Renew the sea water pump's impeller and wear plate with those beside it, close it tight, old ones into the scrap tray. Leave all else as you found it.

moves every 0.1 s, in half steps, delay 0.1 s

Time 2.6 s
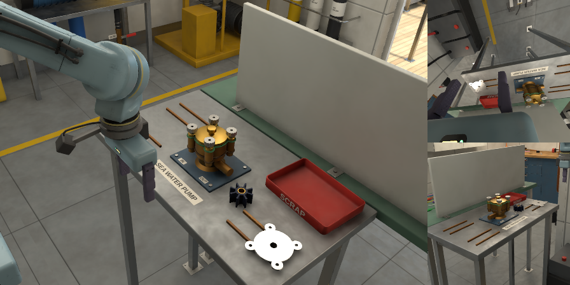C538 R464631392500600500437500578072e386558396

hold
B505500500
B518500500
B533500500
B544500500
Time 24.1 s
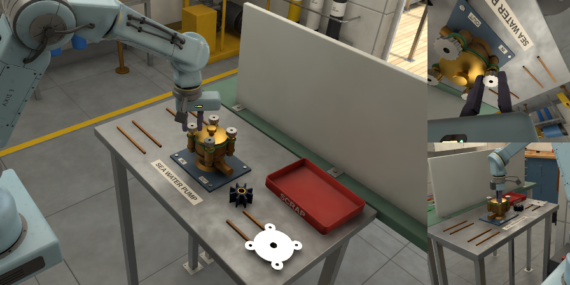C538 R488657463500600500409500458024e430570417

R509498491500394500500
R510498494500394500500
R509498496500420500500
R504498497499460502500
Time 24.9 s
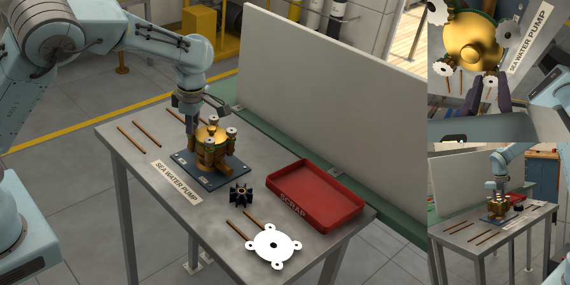C538 R489656461500600500465500406034e434572411

hold
hold
R493500501500544500500
R488500501500590500500
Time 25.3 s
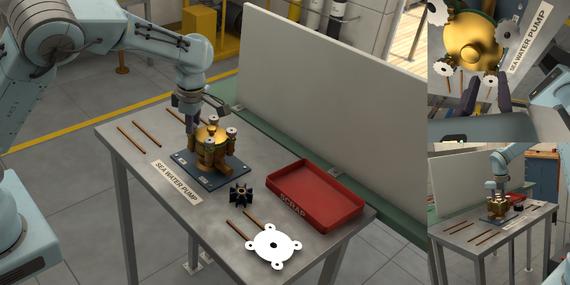C538 R489656461500600500452500412034e433571412

R487500504500602500500
R491502509500602500500
R494500512500602500500
R497500514500604500500
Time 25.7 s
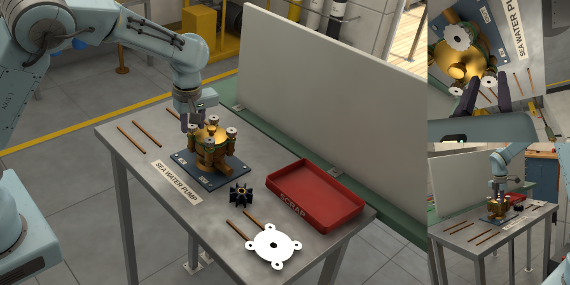C538 R487656463500600500404500472034e429569418

R499500515500604500500
R502500514500606500500e497500523
R504500513500606500500
R508500511499604502500
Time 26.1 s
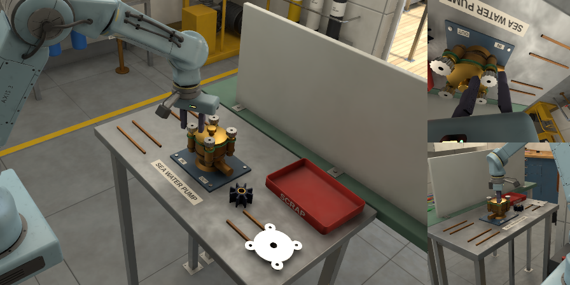C538 R487656466500600500414500551034e427569424

R509500513499604502500
R513500509498610499500
R515500505498612499500
R514500503500612500500
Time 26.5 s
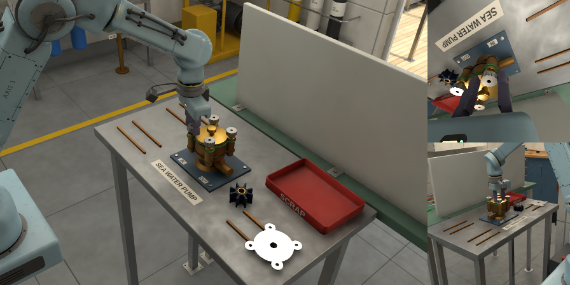C538 R490656468500600499478500598034e427569430

R515500501500612500500
R515500497500610500500
R514502494500610500500
R512502490500610500500e499504515
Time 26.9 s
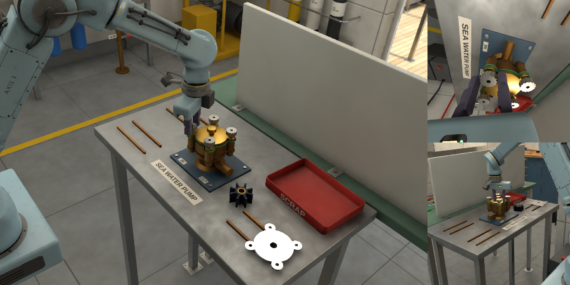C538 R493656467500600500560500580034e426570436

R508500488500610500500
R507500486500612500500
R505500487499608502500
R501500485499608502500
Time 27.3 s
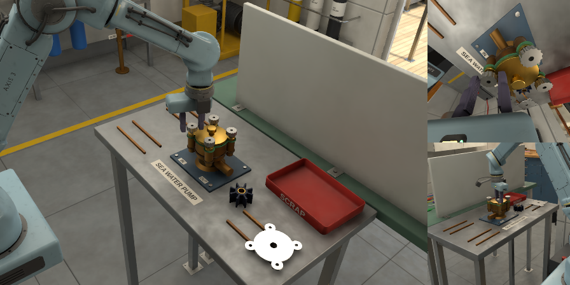C538 R494656464499600500600501509034e425571440

R497500483500612500500
R494500486498612499496
R489500490498610499500
R487500495500598500486
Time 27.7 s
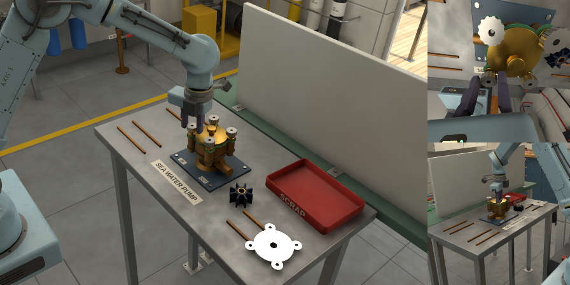C538 R493656461499600499572500431030e421571445

R492498498501554498500
hold
hold
hold
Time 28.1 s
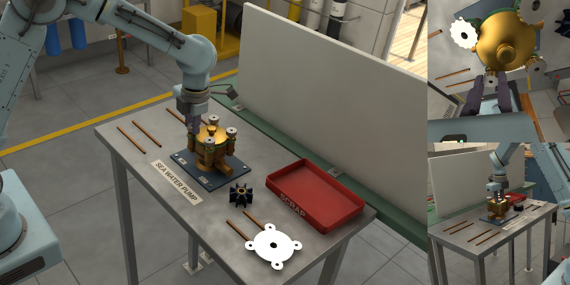C538 R492656461500600500554500416025e420571447

R501500498500500500490
R502500501500486500500
R504498505500444500500
R507498508500406500500e516498472
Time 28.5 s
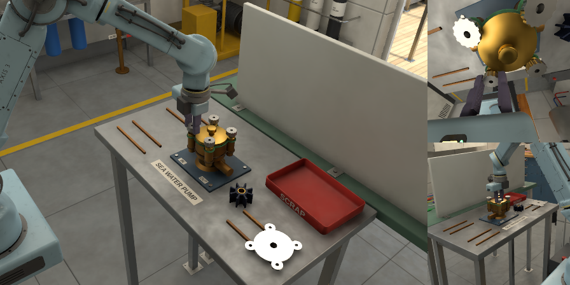C538 R493656462500600500569500427024e421571445

R506498510500390500500
R504498511500388500500
R501498512500390500500
R499498511500390500500
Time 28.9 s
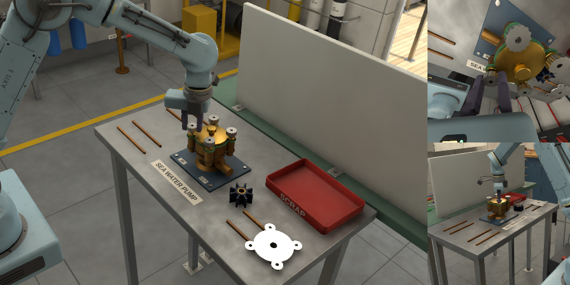C538 R493656464500600500600500503024e424570440

R496498512500388500500
R495498511502390501500
R494498508502390501500
R490498506500390500500
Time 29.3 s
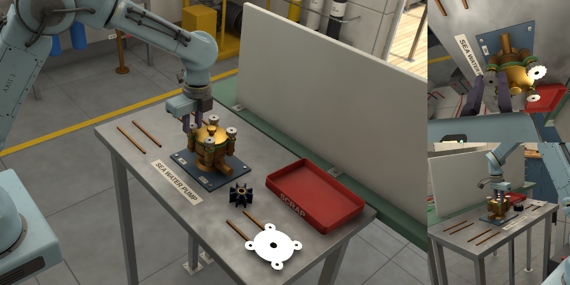C538 R492656466500600500564500577024e426570435

R489498504500388500500
R490498502500388500500
R489498499500390500500
R488498496500388500500e506496470
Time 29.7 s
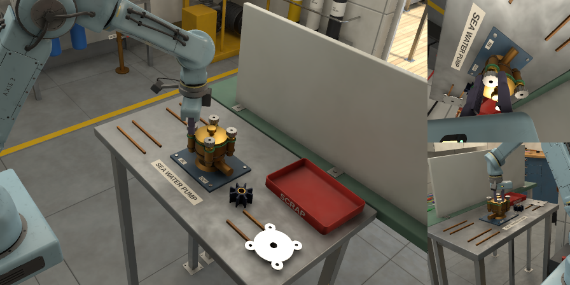C538 R490656467500600500484500599024e427569431

R491498495500390500500
R492498494500394500500
R493498492500394500500
R496498491502394501500
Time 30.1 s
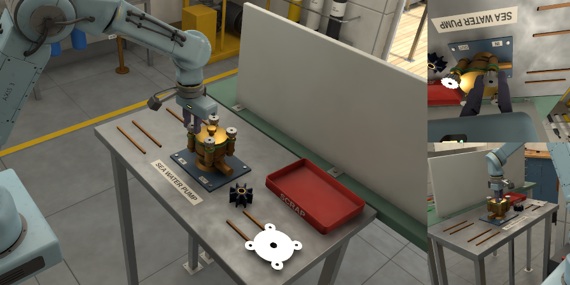C538 R488656465500600500411500546024e428569425

R496498489500394500500
R499498488500394500500
R501498489502396501500
R504498488500396500500
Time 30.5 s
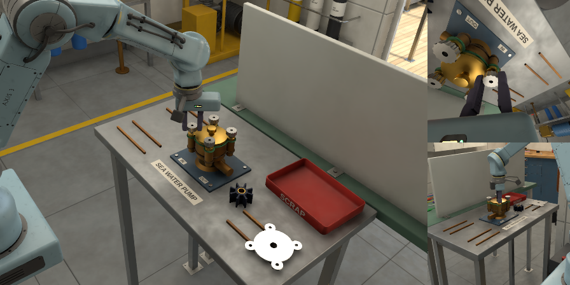C538 R487656463500600500405500468024e430569419

R505496489500392500500
R509496491502394501500e519512467
R510496494500396500500e521514468
R507496495500420500500
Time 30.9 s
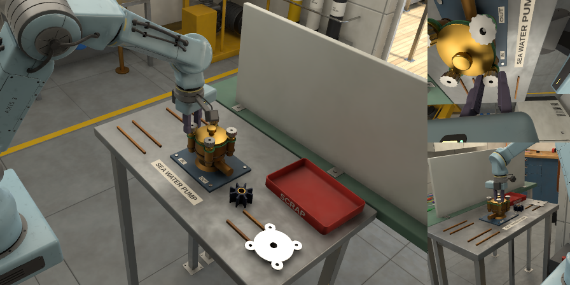C538 R489656461500600499450499414024e433572412

R504496497500462500500
R501496498500490500510
R500496500500500500509
hold
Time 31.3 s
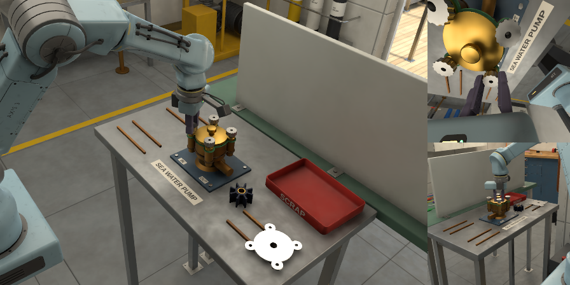C538 R489656461500600499465499406032e434572411

hold
hold
hold
R493502501500544500500
R488502501500590500500
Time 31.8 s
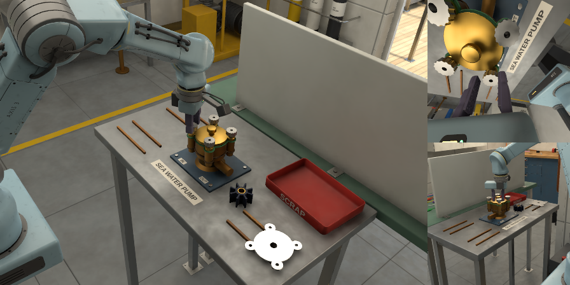C538 R489656461500600499452499412034e433571412

R487502504500602500500
R491502509500602500500
R493500514500604500500
R495500515500606500500
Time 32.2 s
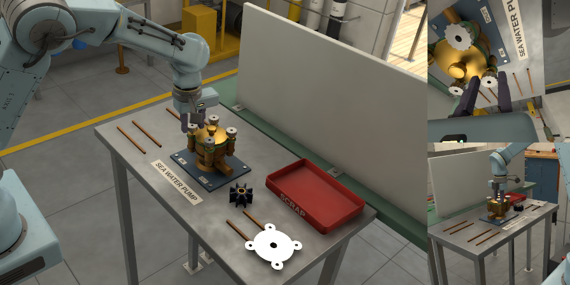C538 R487656463499600500404499472034e429569418

R500500513500604500500
R503498515498606499500
R504500513498606499500
R507500513500606500500
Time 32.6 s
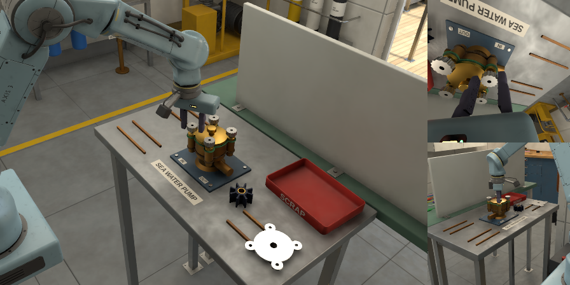C538 R487656466500600500414500550034e427568425

R511500510500606500500e503504521
R513500509499608502500
R514500507500610500500
R514502503500610500500
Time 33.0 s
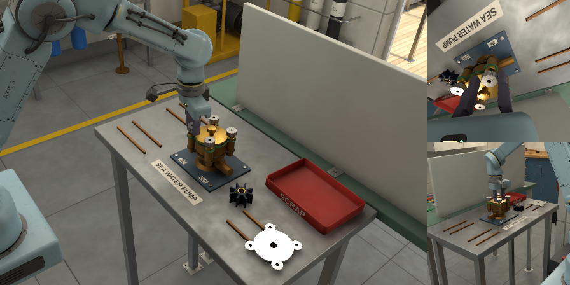C538 R490656468500600500489500599034e427569430

R513500500500610500500
R515500497500610500500
R514500494500612500500
R512500490499610502500
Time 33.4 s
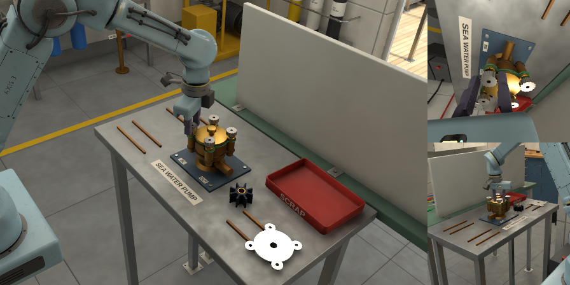C538 R493656467500600500560500580034e426570436

R510500489499610502500
R507500486498610499500
R504500484498610499500
R501500485500612500500e492500512
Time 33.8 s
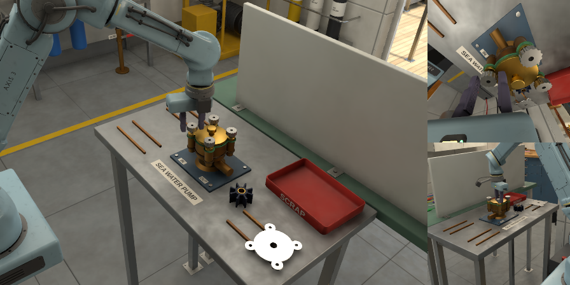C538 R494656464500600499600500509034e425571441

R498502486500610500500
R494500486500610500496
R488500492500612500500
R488500494498598499485
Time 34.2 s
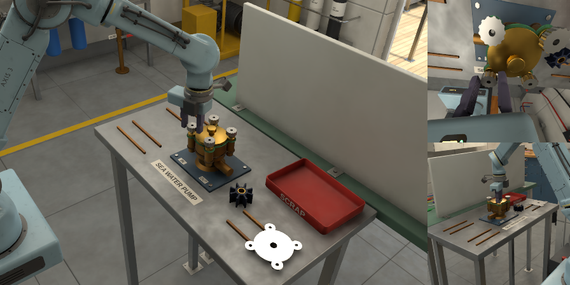C538 R493656462499600500572500431030e422571444

R493500496498554499500
hold
hold
hold
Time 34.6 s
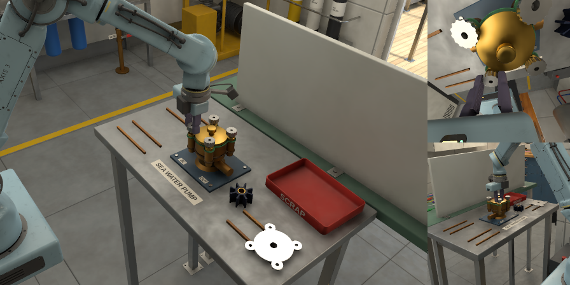C538 R492656461500600499554500416025e420571446

R501500498500500500490
R502500501500486500500
R504498505500442500500
R507498508500404500500
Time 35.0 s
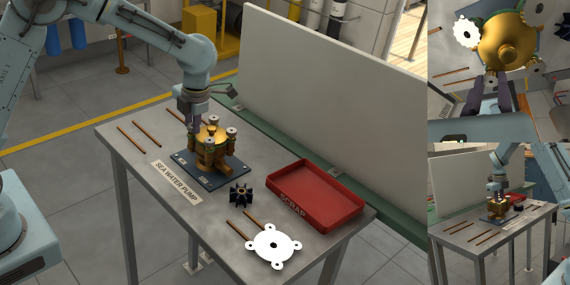C538 R493656462500600499569500428025e421571445

R506498510502392501500
R504498511502390501500
R501498512502390501500
R499498511502390501500
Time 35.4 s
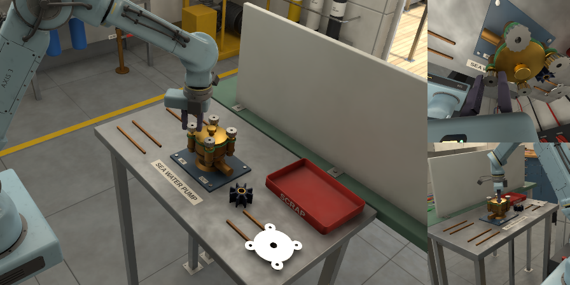C538 R493656464500600499600500503024e424570440

R497498510502390501500
R495498511500390500500
R494498508500390500500e510498471
R490498506500388500500
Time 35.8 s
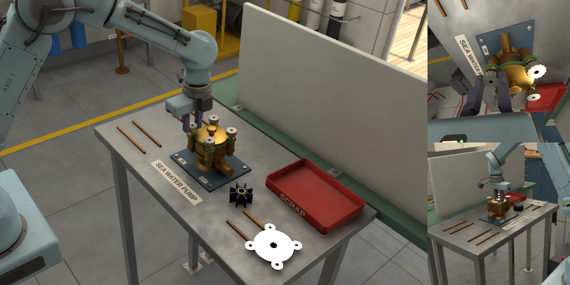C538 R492656466500600500564500577024e426570435

R489498504500390500500
R490498502500388500500
R489498499500390500500
R490498497500390500500
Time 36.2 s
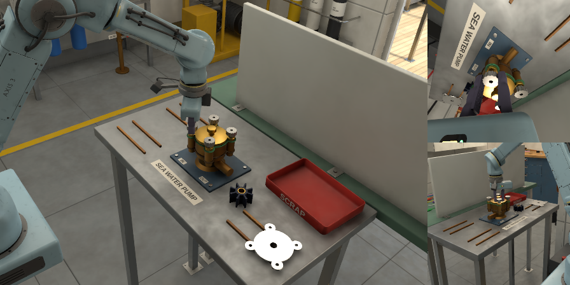C538 R490656467500600500484500599024e427569430

R491498495500390500500
R492498494500390500500
R493498492500392500500
R496498491500394500500
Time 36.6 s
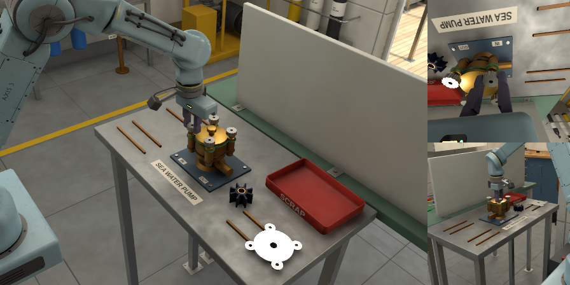C538 R488656466500600500416500555024e427569425

R496498489500394500500
R499498488500394500500
R501498489500396500500e515504467
R504498488500394500500
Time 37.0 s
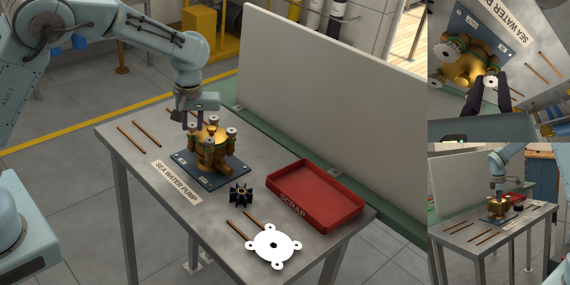C538 R488656463500600499405500468024e430569419

R505500489502394501500
R506500492502394501500
R508500493500392500500
R507498495500418500500
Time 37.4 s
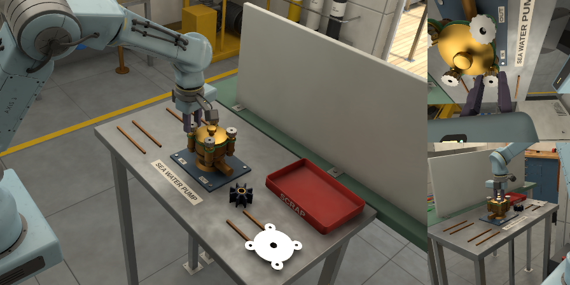C538 R489656461500600500450500413024e433571412

R504496497500462500500
hold
R500496500
R500498500
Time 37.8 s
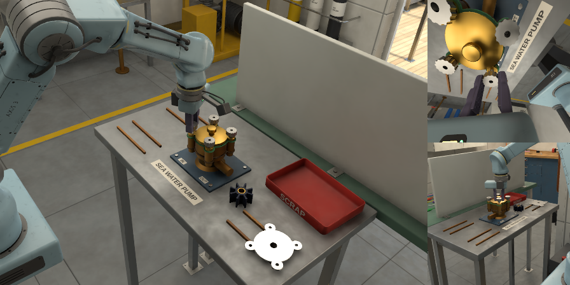C538 R489655461500600500465500406024e434572411

hold
hold
R497478501500512500500
R493460501500528500500
R484470501500558500500
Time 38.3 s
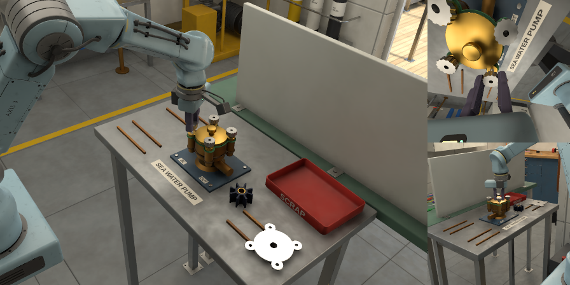C538 R489652461500600500459500409024e431570412

R479490501499588502500
R474500503499600502500
R474500503498600499500
R474500503498602499500
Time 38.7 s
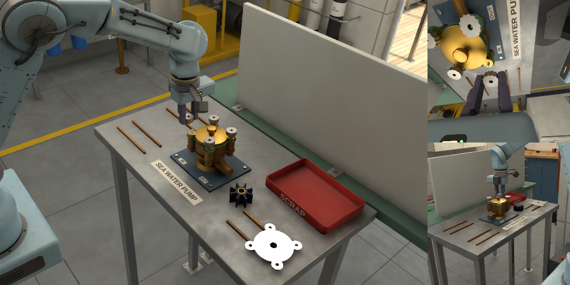C538 R483650461500600500408499462024e424566416

R474500503500604500500
R474498503500602500500
R475498501498598499500e475490510
R477500502498598499500
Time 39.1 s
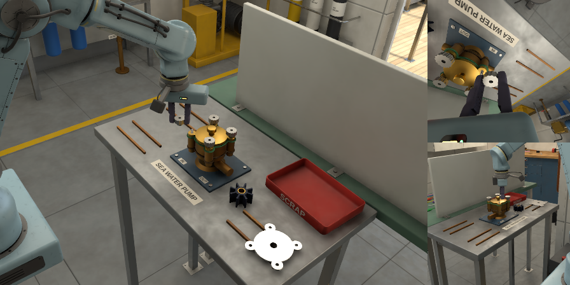C538 R478649462500600500404500529024e418563420

R477500502500598500500
R476500503500598500500
R474500503500598500500
R477500502500598500500
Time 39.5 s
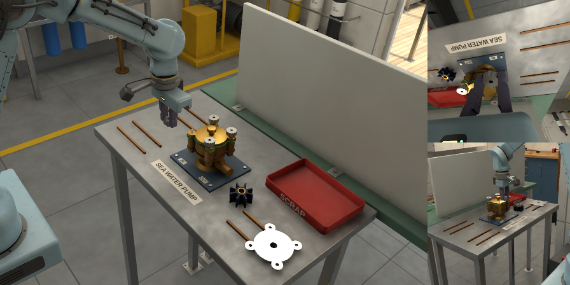C538 R473649462500600500450500587024e412561423

R477502502499596502500
R480514503499594502500
R484530501500594500500
R490546502500592500500
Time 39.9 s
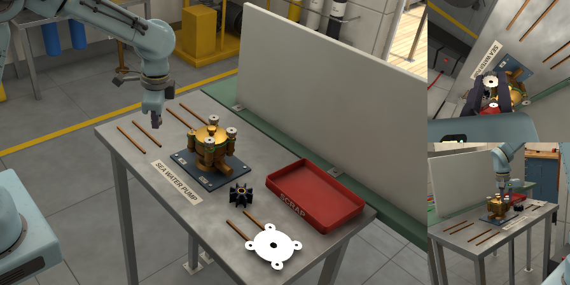C538 R468652463500600500521500598024e409560425

R496564500500588500500
R498580499500582500500
R498590499500554500500
R500592500500522500500e553528525
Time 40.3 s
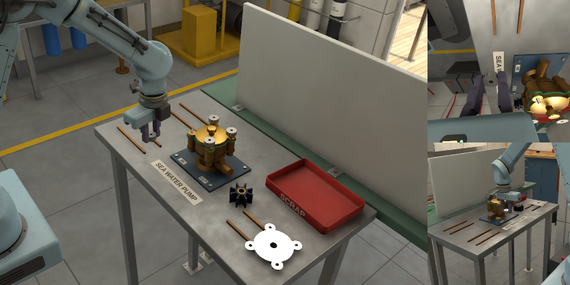C538 R467667463500600500575500567024e416564431

R500572500e546526516
R501544498
R497520501
hold
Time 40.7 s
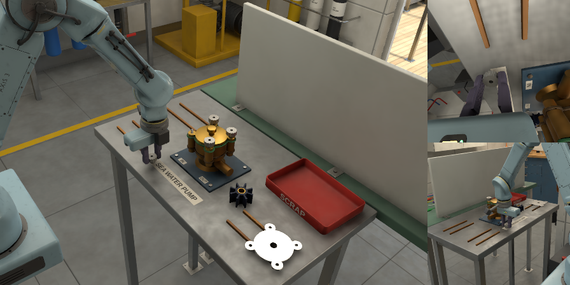C538 R467681463500600500578500563024e423568434

R500500500
hold
R500500500500500500510
R500498500500500500509
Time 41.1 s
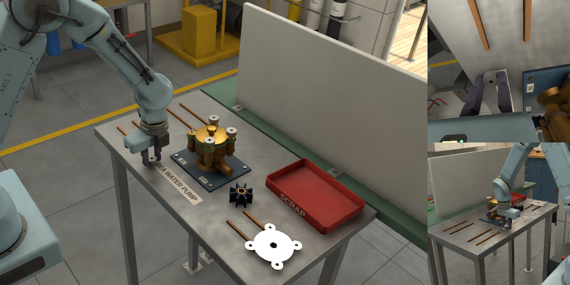C538 R467681463500600500578500563024e423568434

hold
R500500500
hold
hold
R504476502
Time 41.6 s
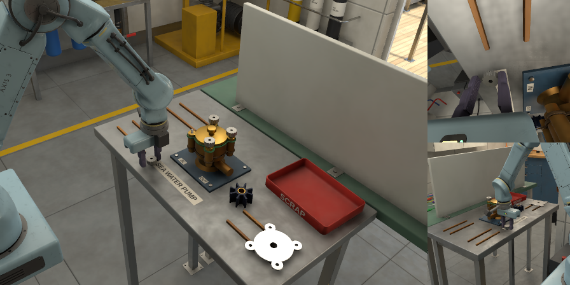C538 R467681463499600500578501563034e423568434

R504450505500502500500
R503422504500512500500
R504404502500526500500
R505394498500558500500
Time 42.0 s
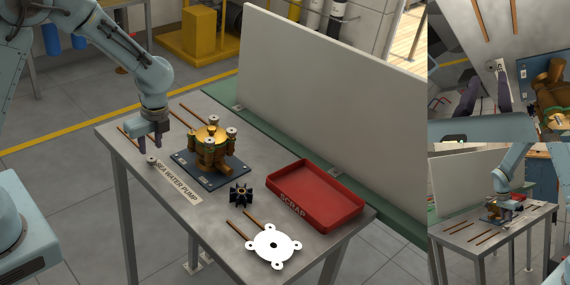C538 R468665464500600500583500555034e414563431

R514400498498588499500
R545426496500596500500
R578454492500594500500
R600482488499584502500
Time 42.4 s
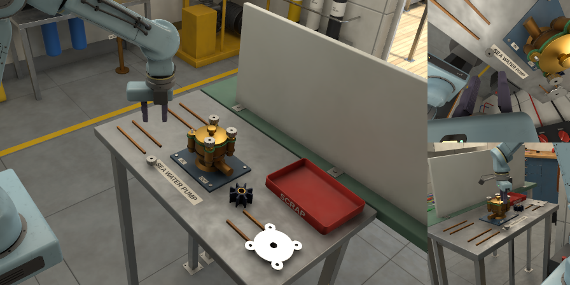C538 R477648462500600500599500490034e411562431

R607498489500574500500e573538524
R610502486500570500500
R611502485500568500500
R605504488498566499500
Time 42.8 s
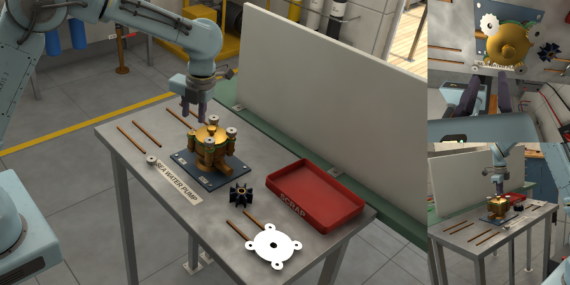C538 R501647460499600500579501439034e427571437

R598506489499562497500
R569516492501544498500
R538526495501524498500
R518518496
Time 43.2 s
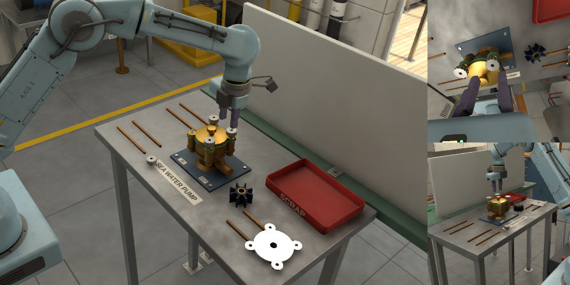C538 R516650458499600500554500416034e439581441

R507508499500502500500
hold
hold
hold
hold
